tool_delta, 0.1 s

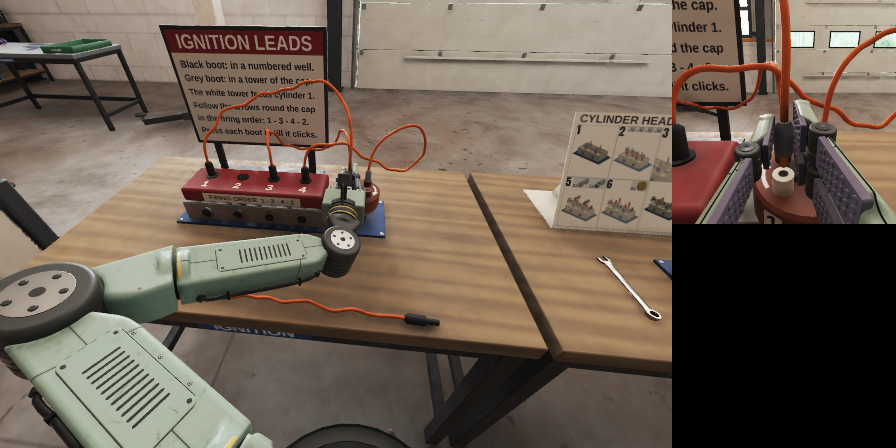R 31 338 576, 12 -5 99, 99 0 -12, 15. Base. Camera 499, 0 65 76, 100 0 0

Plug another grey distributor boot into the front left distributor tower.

R496500501500499500485 B500500500
